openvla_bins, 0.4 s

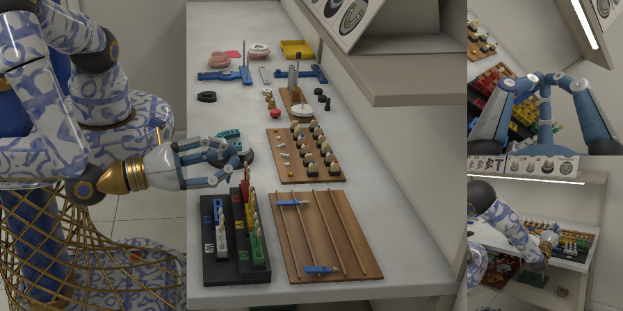R -7 -2 872, 98 -21 8, 10 12 -99, 4, tips 0 -11 147, 6 4 145, -10 6 147. Base. Camera 596, 0 -86 -52

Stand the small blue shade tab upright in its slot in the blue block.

108 148 148 136 168 114 0 128 128 128 128 128 128 128 128 128 128 128 128
